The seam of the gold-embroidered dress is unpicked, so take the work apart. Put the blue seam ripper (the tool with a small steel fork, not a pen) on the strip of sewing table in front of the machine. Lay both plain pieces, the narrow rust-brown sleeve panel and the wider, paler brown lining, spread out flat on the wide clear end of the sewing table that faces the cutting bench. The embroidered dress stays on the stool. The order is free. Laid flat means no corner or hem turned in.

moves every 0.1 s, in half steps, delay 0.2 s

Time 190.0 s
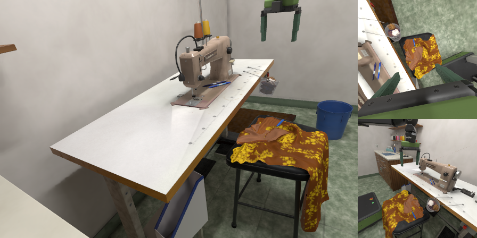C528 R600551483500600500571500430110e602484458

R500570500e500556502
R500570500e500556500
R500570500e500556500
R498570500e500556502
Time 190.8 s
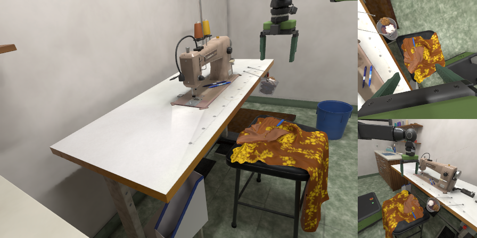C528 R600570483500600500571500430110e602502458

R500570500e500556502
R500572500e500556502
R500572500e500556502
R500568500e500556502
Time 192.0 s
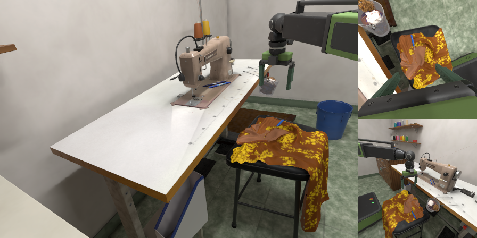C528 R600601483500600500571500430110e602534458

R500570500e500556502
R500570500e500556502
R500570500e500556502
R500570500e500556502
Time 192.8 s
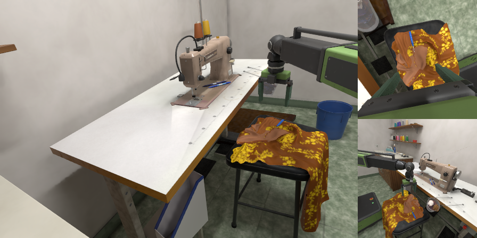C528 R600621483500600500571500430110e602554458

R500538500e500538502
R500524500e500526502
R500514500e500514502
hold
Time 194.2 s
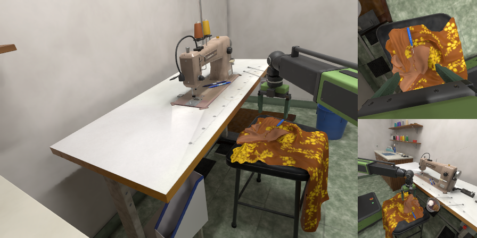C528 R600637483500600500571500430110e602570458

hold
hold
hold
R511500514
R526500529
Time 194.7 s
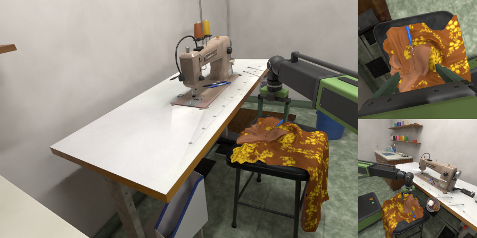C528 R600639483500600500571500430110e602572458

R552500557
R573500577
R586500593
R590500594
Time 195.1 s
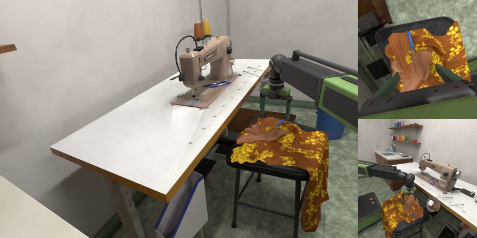C528 R605639489500600500571500430110e605572462

R575500579
R555500558
R531500532
hold
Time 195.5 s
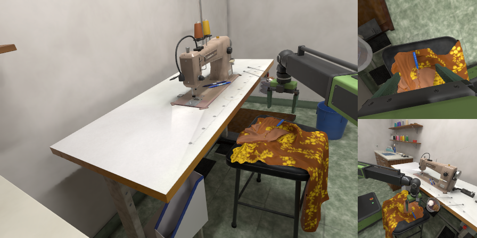C528 R619639503500600500571500430110e617572477

hold
hold
R500500500
hold
R498500500500502500460
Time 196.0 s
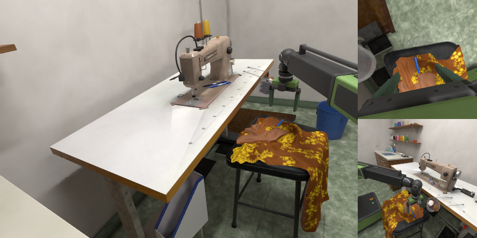C528 R622639506500600500571500430110e621572481

R494500501498502500460
R494500501498502500460
R495500503500502500460
R498500500500500500460
R498500500500500500466
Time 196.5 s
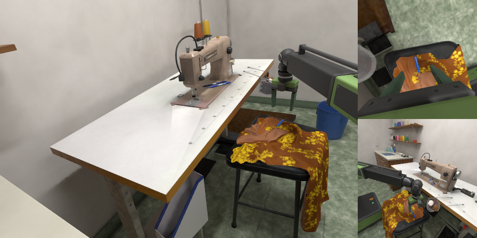C528 R621639506500600500571500429066e620572482

R500500500
hold
hold
hold
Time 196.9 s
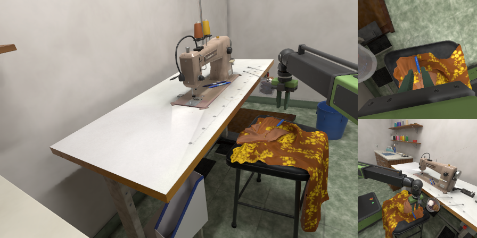C528 R621639507500600500571500429024e620572482

R500504500
R500516500e500516500
R500534500e500534500
R500552500e500548500
R500566500e500556500
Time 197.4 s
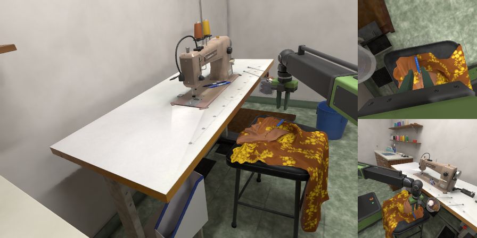C528 R621641507500600500571500429024e620573482

R500570500e500558500
R500572500e500558500
R500568500e500556500
R500564500e500556500
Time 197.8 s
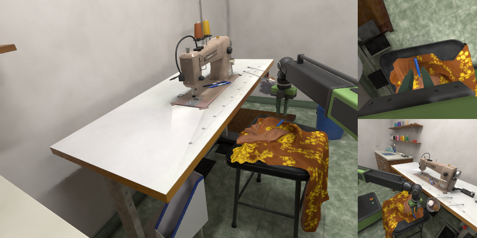C528 R621650507500600500571500429024e620582482

R500550500e498550500
hold
hold
hold
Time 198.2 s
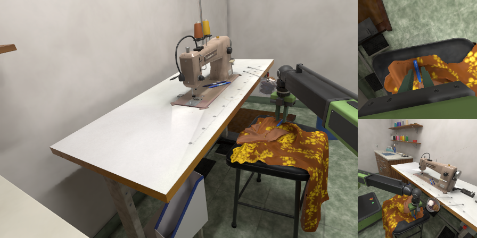C528 R621660507500600500571500429024e620593482

hold
hold
hold
R500502500
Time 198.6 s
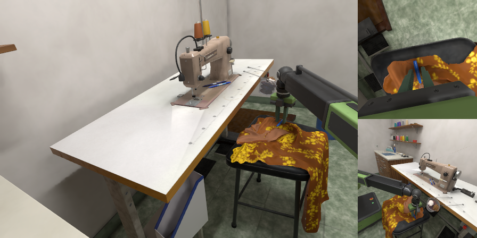C528 R621660507500600500571500429024e620593482

R500504500
R500508500
R500508500
R500510500
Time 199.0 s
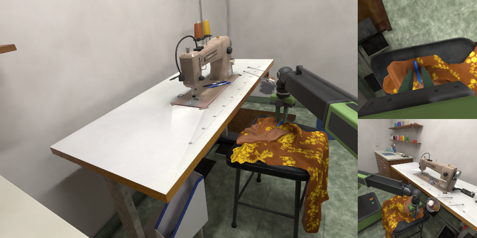C528 R621661507500600500571500429024e620594482

R500510500
R498512500
R498512500
R500512500
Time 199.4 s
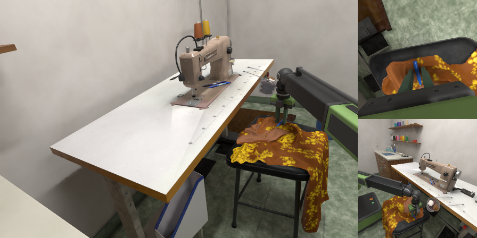C528 R621662507500600500571500429024e620595482

R500510500
R500500500e500498500
hold
hold
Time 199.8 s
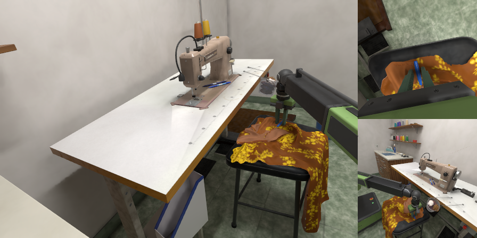C528 R621663507500600500571501429024e620597482

hold
hold
hold
R500496500
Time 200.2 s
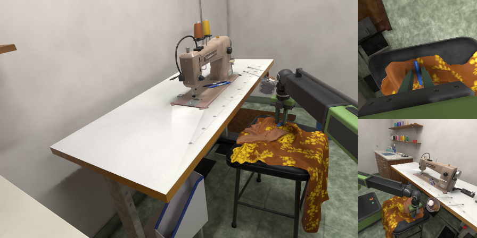C528 R621663507500600500571500429024e620596482

R500494500
hold
hold
hold
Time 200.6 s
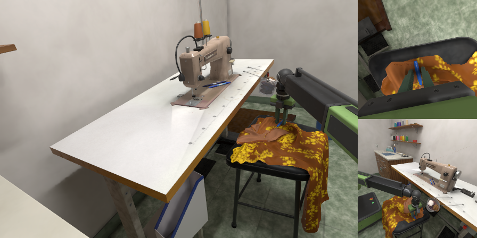C528 R621662507500600500571500429024e620595482

hold
R500500500500500500475
hold
hold
hold
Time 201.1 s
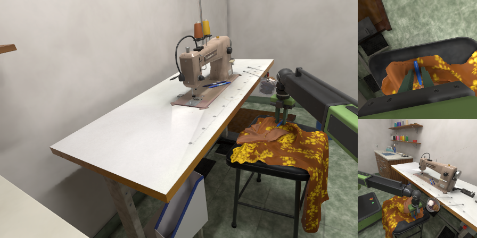C528 R621662507500600500571500429024e620595482

hold
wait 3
R500496500
R500484500e500486500
R500474500e500474500
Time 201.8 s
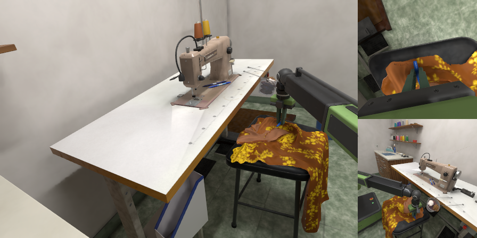C528 R621662507500600500571500429011e620595482

R500470500e500470500
hold
hold
hold
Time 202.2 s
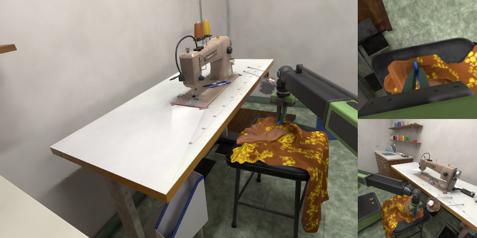C528 R621658507500600500571500429011e620591482

hold
R497498507504496497500
R497498515509490494500
R495498524514482489500
R496496529519476484500
R495494527519476484500
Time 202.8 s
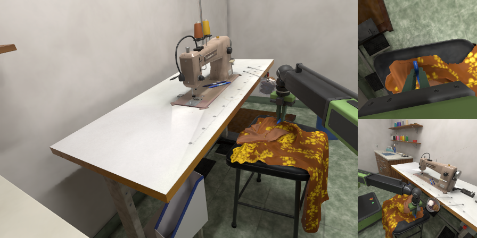C528 R621658508502600502573500431011e618591481

R497494523516482487500
R497496515509488492500
R498498509
R498498502502498498500
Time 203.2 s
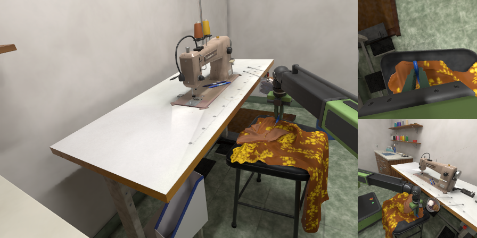C528 R620657512509599513581500441011e614591479

hold
hold
hold
R500502500
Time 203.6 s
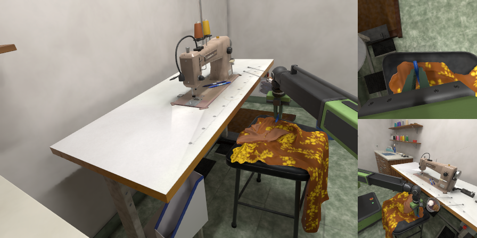C528 R620657513510598514582500442011e613591478

R500510500e502510502
R500518500e502518502
R500520500e502520500
R500512500
hold
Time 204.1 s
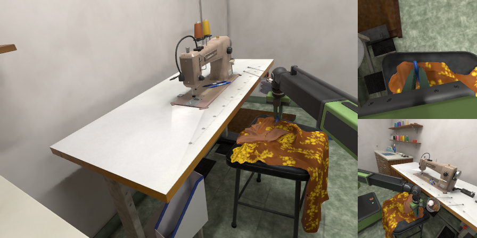C528 R620658513510598514582500442011e613592478

hold
hold
R494498493
R489500484500500502500
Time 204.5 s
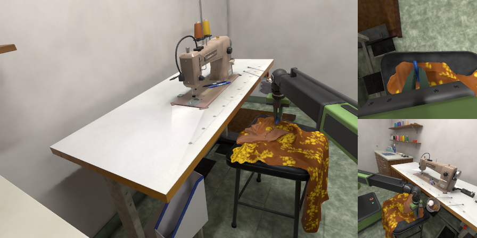C528 R620660513510598514582500442011e613594478

R485500477500502502500
R487500474500504502500
R494500473500516500500
R505500473498530500500
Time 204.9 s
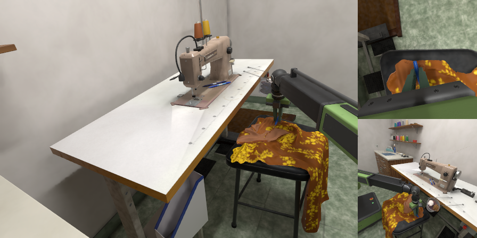C528 R618660510510598514581500442011e612594475

R513500475498540500500
R515500474498546500500
R513498475500546500500
R511498473500546500500
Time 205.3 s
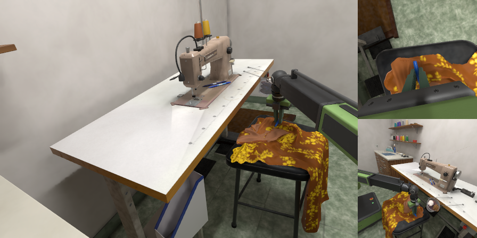C528 R619660506512599512570500429011e611594473

R511500473500544500500
R509500474500544500500
R504500479500534500500
R495500485
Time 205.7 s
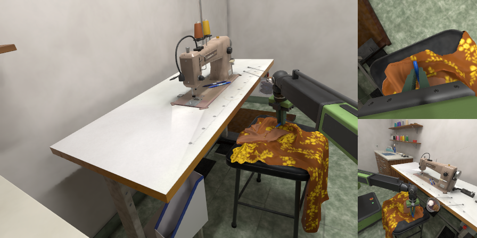C528 R621660501515599509549500413011e611594470

R489500498500494500500
R486500509500474500500
R481500518500460500500
R480500520500454500500
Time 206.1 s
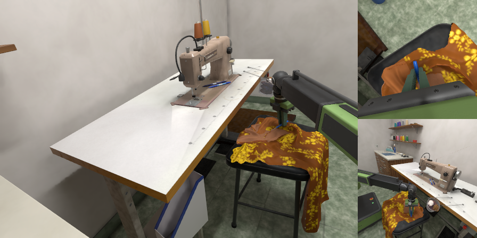C528 R620660499515599508542500409011e610594469

R478500521500454500500
R478500521500454500500
R475500517500454500500
R473500516500454500500
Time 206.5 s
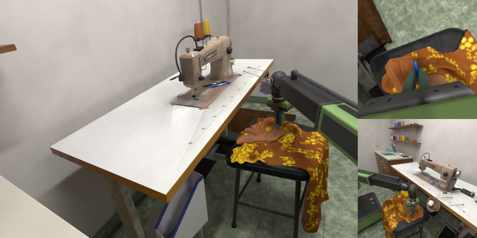C528 R617660503513599511563500423011e609594471

R471500510500458500500
R474500503502466500500
R486500493500488500500
R498500482500510500500
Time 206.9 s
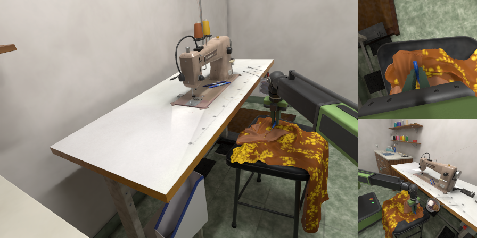C528 R612660505510599514581500442011e607594471

R508500478500530500500
R513500475500540500500
R515500474500544500500
R515500474500544500500
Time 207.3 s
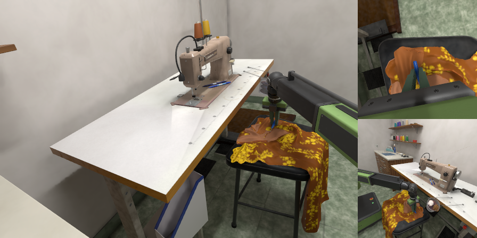C528 R612660502511598514578500437011e606594468

R514500477500546500500
R511500475500546500500
R511500473498546500500
R507500472498542500500
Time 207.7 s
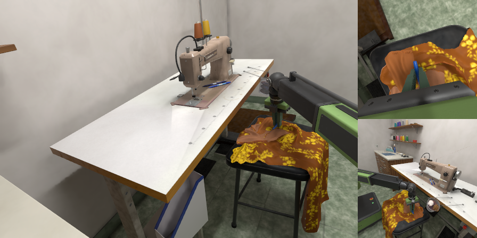C528 R614660498514599511559501419011e606594466

R500500480
R490500490500506500500
R484500503500484500500
R482500514500468500500
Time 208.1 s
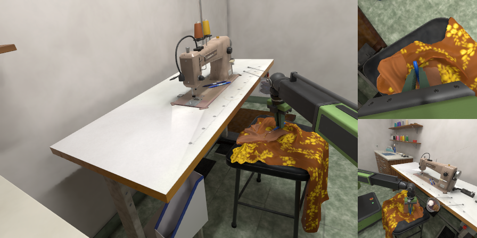C528 R615660494515599507540500408011e606594465

R481500518500460500500
R478500521500456500500
R475500519502454500500
R475500517502454500500
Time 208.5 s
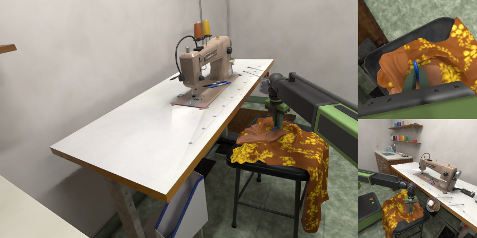C528 R612660496514599509555500417011e604594465

R474500511500458500500
R473500506500464500500
R473500495500474500500
R474500485500484500500
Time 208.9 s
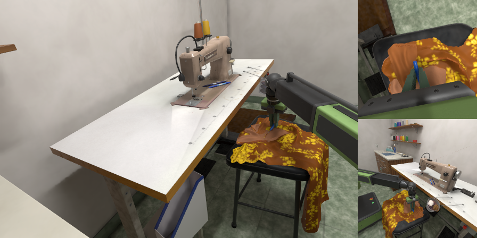C528 R608660499511599513575500434011e602594465

R477500476
R478500472
R480500473
R483500475
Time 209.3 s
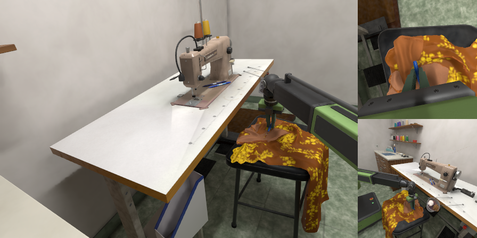C528 R604660497510599514581500441011e600594463

R489500484
R494500491
hold
hold
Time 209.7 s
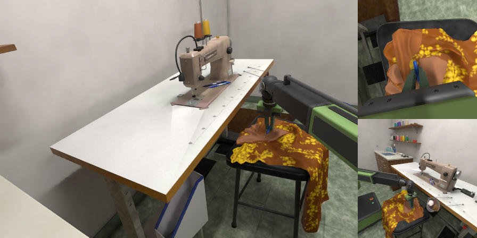C528 R601660493510599514581500441011e597594458

hold
R500496500
R500484500e500486498
R500472500e500472498
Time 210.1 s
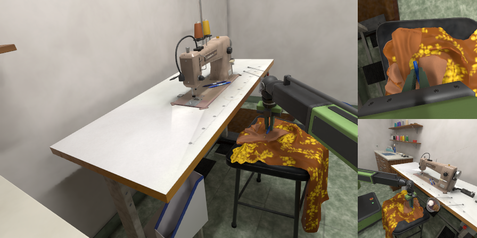C528 R601660492510599514581500441011e597594458

R500468500e500468498
R500476500e500476498
hold
hold
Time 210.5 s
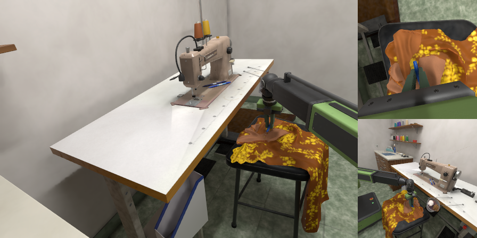C528 R601656492510599514581500441011e597589458

hold
R503500493500506500500
R507500486500516500500
R512500477500526500500
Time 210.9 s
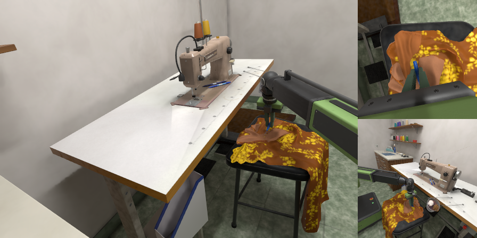C528 R601655492510599514581500441011e597589458

R514500471498536500500
R516500466498540500500
R517500464498542500500
R517500464500542500500
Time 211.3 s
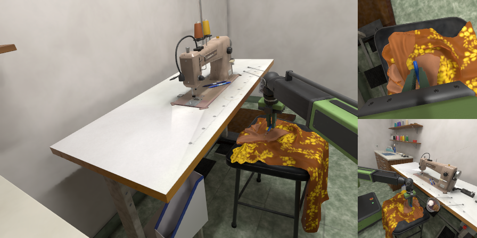C528 R603655489511599512573500431011e598589456

R517500464500542500500
R517500464500542500500
R517500462500542498500
R517500464500544498500
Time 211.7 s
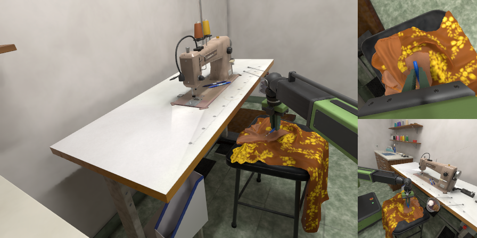C528 R606655482514599509551500414011e599589451

R517498464500544498500
R517498464500542498500
R517498464501540496500
R514498469501536496500
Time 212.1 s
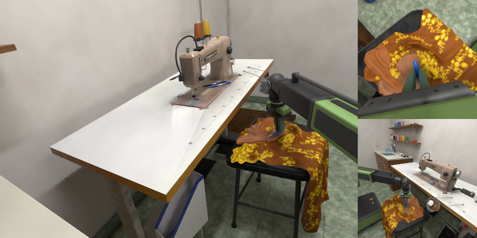C528 R609655476517599504527500404011e600589448

R511500475502530498500
R507500484
R505500493500508500500
hold
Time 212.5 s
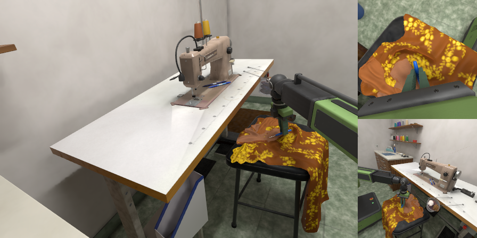C528 R611655471519598502507500400011e601589445

hold
R498500500504500499500
R498500502508498500500
R498498502517496503500
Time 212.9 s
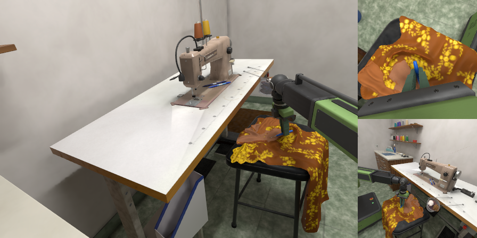C528 R612655470519598501505500400011e601589444

R498498502521494504500
R498496502521494504500
R498496502517496503500
hold
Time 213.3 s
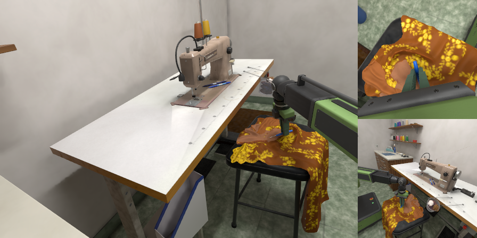C528 R611654471518598509507508401011e602589440

hold
hold
hold
R500504500
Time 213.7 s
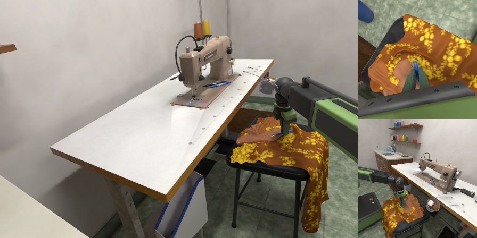C528 R611654471516597517508515402011e602589435

R500516500e502516498
R500530500e502530498
R500536500e502536498
R500530500e502530498
hold
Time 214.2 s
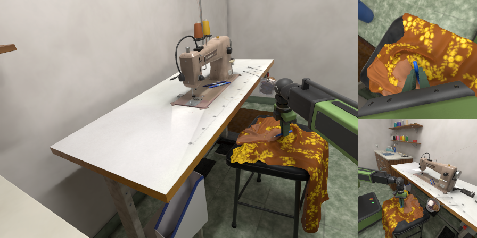C528 R611657471516597517508515402011e602593435

hold
hold
R498498500
R491498498500498500500
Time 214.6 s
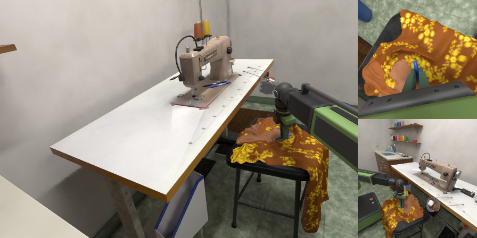C528 R611660471516597517509515402011e602595435

R483500497
R475500497502500502500
R471500496502504502500
R472500491500510500500
